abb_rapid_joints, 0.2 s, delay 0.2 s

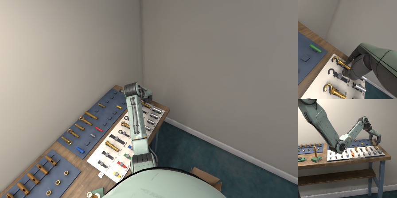R joints -26 24 93 -22 -89 35, 665 219 61, -3 1 -100, 97 -25 -3, 11, tips 19 37 148, 20 80 151, 8 52 90, -13 48 80. Torso joints 662. Base. Camera 105 22 789, 63 18 -76, 27 -96 0
MoveAbsJ [-26.0,23.9,93.5,-21.9,-89.0,35.4], vmax, fine, tool0;
g_MoveTo 10.5;
Set_thumb [19.2,36.7,148.4];
Set_index [20.1,80.2,151.3];
Set_middle [7.7,52.4,89.7];
Set_ring [-13.4,48.4,79.6];
Set_torso [662.3];
Set_base [0.0,0.0,0.0];

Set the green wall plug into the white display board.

MoveAbsJ [-31.5,31.3,84.3,-26.3,-88.5,41.2], vmax, fine, tool0;
g_MoveTo 9.9;
Set_thumb [19.1,35.9,148.4];
Set_index [20.7,76.9,149.9];
Set_middle [7.4,52.4,89.2];
Set_ring [-13.5,48.5,79.0];
Set_base [0.1,0.0,0.0];
